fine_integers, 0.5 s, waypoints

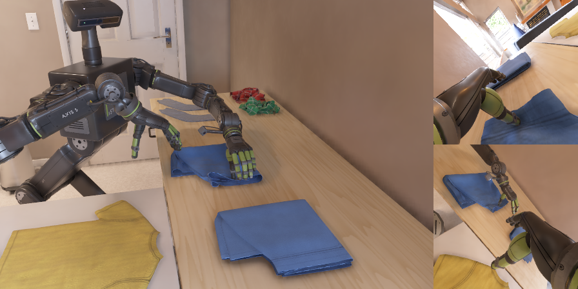R 402 -291 984, 1 0 -100, 65 76 0, 96, tips 15 -12 123, 21 106 124, 4 106 125, -13 107 122, -28 104 102. L 589 -103 829, 24 -42 -87, -45 75 -49, 96, tips 15 13 122, 21 -104 125, 4 -106 125, -13 -107 122, -28 -104 102. Base. Camera 877 -1128 1423, -30 86 -41, 95 32 -2
40194,-29068,98430,10768,29439,-37,9600,1506,-1189,12270,2090,10564,12423,379,10628,12540,-1272,10702,12151,-2826,10421,10232,58912,-10267,82878,-7700,28241,-7354,9600,1479,1316,12240,2108,-10449,12465,410,-10599,12545,-1295,-10730,12201,-2833,-10425,10221,0,0,0

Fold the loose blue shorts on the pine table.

40210,-29074,98415,10765,29442,-41,9600,1509,-1202,12266,2084,10562,12433,382,10605,12468,-1266,10737,12200,-2773,10451,10188,60023,-12093,84758,-7710,28198,-7398,9600,1489,1257,12353,2106,-10573,12448,415,-10617,12543,-1288,-10726,12204,-2820,-10461,10266,-6,-1,1
